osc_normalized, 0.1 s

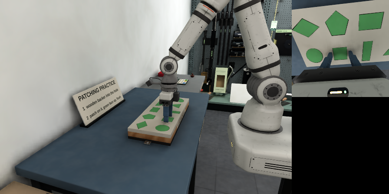R 433 63 60, 0 0 -100, -7 -100 0, 53. Base. Camera 294 863 420, 27 -91 -32, -96 -28 -1

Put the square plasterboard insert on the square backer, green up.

[0.000, 0.000, 0.000, 0.000, 0.000, 0.000, -0.07, 0.000, 0.000, 0.000]
